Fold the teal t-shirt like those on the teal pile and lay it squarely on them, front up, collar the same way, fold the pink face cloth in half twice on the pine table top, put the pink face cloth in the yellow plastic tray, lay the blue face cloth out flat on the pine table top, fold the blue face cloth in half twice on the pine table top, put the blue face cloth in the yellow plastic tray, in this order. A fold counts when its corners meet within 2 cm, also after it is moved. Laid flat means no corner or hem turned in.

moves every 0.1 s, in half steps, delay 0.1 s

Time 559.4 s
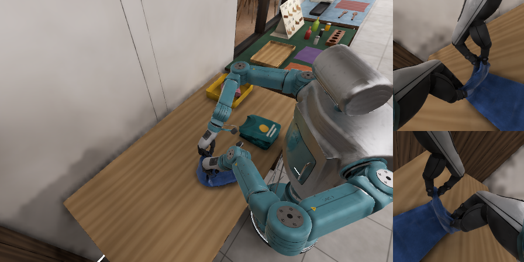C549 R501700388507599491415501447000t516536625i524552626m503550625e545646473 L505700366504599511598499479002t515468625i518451625m504451625e546632286

R526506507498500502500e509498514 L526508501500500502500e500498498
R524508507498500502500 L522508499500500504500
R520508507498500504500 L522508499500498504500
R520510507498500504500 L522512499500498504500
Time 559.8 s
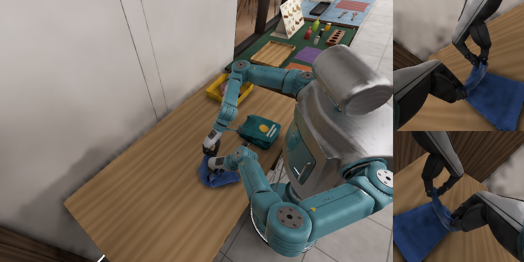C549 R506701389506599490415499447000t516536625i524552626m503550625e547646476 L510701367502599512598501479002t515468625i518451625m504451625e546633286

R520512509498500504500 L520512501500500506500
R518514509498500506500 L518514499500500506500
R516514507498502506500 L518514499502500506500
R510508504498502504500
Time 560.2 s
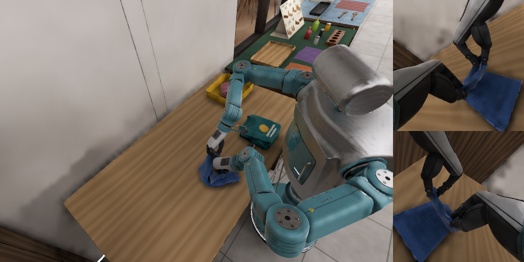C549 R510704389502599488415495447000t516536625i524552626m503550625e549649479 L514704367498599512598505479002t515468625i517451625m504451625e546635286

R504502504 L504504496500498502500
hold
hold
hold
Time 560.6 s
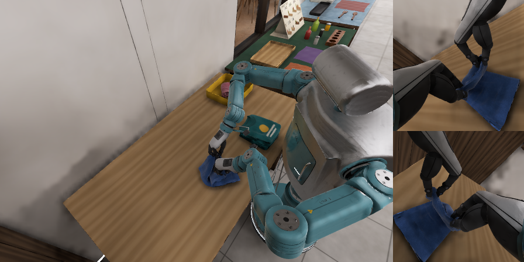C549 R512705390500599487415493448000t516536625i524552626m503550625e550650480 L516705367495599513598507480002t515468625i517451625m504451625e546637286

hold
R506504506498500504500 L510506499500500504500
R512508509496500508500 L518512499502500508500
R514512509496500510500 L522516499501500512500
R514512509494502510500 L522516499501498512500e498516504
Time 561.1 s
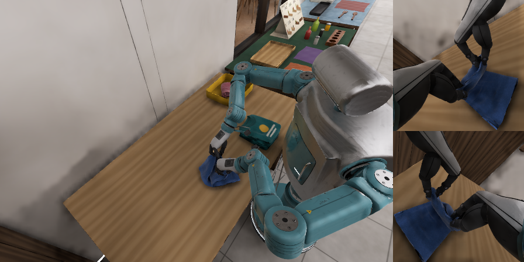C549 R513706390497599485415490448000t516536625i524552626m503550625e551652481 L517706368493599514597510480002t515467625i517450625m504451625e546638286

R514514509494502510500 L520518499501498510500
R514514509496502510500 L520518499501500510500
R514516509496500508500 L520520499501500510500
R514518509496500508500 L518520499501498510500
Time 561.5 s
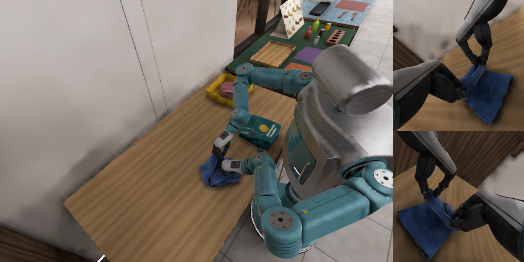C549 R516709391490598481416482449000t516536625i524552626m503550625e555656484 L521709368484598515596518480002t515467625i517450625m504451625e545643287

R514520509496502510500 L518520499501498510500
R516520507496502510500 L518522499502500508500
R514518507496500508500m501493497 L516520499502500508500
R512518507496500508500 L514520497500498508500
